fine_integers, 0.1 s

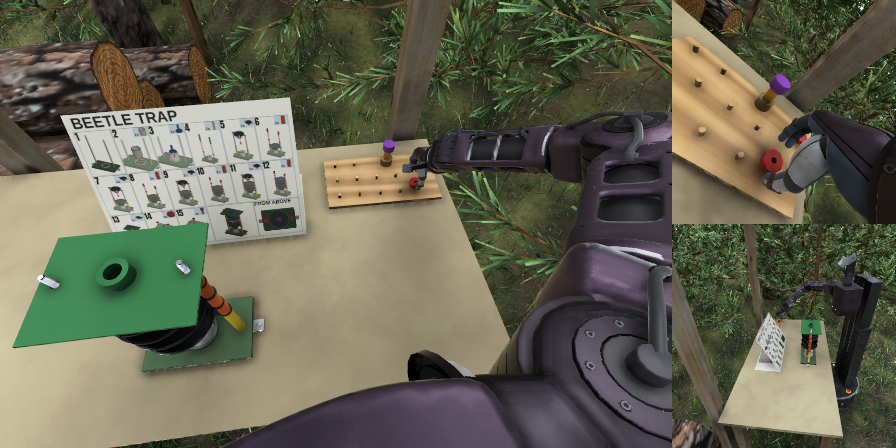R 523 -411 44, 0 0 -100, 94 -34 0, 45, tips 13 11 104, 20 69 106, 5 68 105, -8 33 55, -18 33 50. Base. Camera 116 -29 629, 51 -20 -84, -37 -93 0
52253,-41119,4411,25710,18041,-3,4461,1284,1115,10429,1971,6882,10555,510,6791,10518,-803,3342,5541,-1827,3252,4960,0,0,0

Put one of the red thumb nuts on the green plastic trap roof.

52256,-41165,2710,25703,18037,17,3632,1281,1462,10430,1971,6372,10555,510,6280,10518,-802,3344,5553,-1816,3251,4965,-1,5,-3
